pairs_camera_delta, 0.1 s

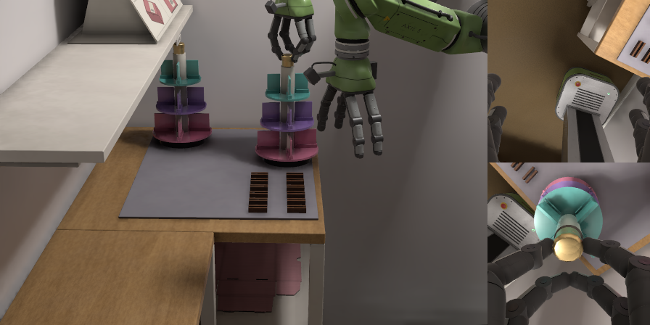R 116 -257 1848, 1 93 37, -74 -24 62, 23, tips 19 -20 146, 18 19 146, -18 6 142, -18 -5 142. L 191 -49 1422, 1 93 38, -36 -35 87, 126, tips 18 74 147, 18 -74 147, -18 -74 147, -18 74 147. Base. Camera 721, -1 -93 -37

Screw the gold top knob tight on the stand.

R: position x=+3 y=+2 z=-3 rotation rx=+0.1 ry=+10.7 rz=+4.3 grip=-15 thumb thumb_x=+0 thumb_y=+18 thumb_z=-7 index index_x=+0 index_y=-26 index_z=-11 middle middle_x=+0 middle_y=-12 middle_z=-6 ring ring_x=+0 ring_y=+11 ring_z=-6 | L: position x=+0 y=+0 z=+0
